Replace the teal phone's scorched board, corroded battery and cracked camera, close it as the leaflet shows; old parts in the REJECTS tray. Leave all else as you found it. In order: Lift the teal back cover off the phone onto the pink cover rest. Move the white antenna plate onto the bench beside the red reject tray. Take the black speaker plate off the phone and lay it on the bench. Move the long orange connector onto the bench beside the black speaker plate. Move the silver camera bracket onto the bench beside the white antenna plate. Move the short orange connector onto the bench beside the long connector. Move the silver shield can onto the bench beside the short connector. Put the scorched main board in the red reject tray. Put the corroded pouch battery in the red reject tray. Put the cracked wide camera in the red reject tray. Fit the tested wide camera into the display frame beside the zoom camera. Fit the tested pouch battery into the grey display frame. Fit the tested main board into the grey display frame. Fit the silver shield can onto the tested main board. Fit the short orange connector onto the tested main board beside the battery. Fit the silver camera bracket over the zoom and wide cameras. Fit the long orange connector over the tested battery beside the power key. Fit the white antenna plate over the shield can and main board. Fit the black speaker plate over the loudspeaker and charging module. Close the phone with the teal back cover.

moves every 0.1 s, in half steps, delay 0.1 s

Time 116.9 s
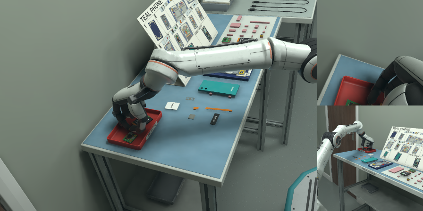C539 R453672442488598487424500565000t524552655i526580657m509563589r485560579l469560572e590626441

Rt500501500i500499500
Rt500499500i500501500
Rt500498500i500502500
Rt500497500i500503500
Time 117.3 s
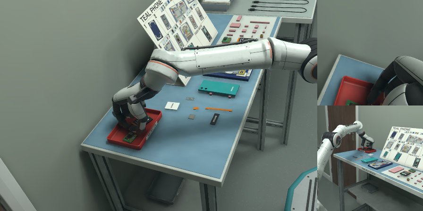C539 R452672442488598487424500565000t524552655i526579657m509563589r485560579l469560572e590626441

Rt500498500
Ri499503500
hold
Ri499502500
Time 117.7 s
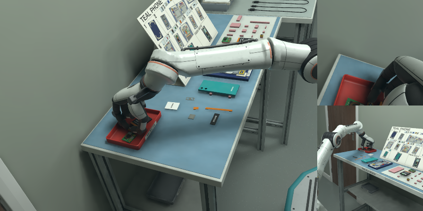C539 R452673443488598487424500565002t524550655i526582656m509563589r485560579l469560572e590626441

R503494501
R503492501
Rr501500500l499500500
Rm500499507r501500504l500497504
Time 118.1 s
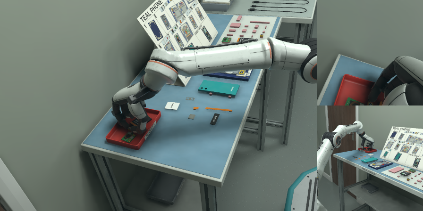C539 R452672443489598487424500565003t524549655i525584657m509563589r485560579l469560572e590626441

Rm500499508r501498505l500498504
Rm500501510r500497510l501498506
R503492501m500501506
R503478501m499501505r499500505l502497505
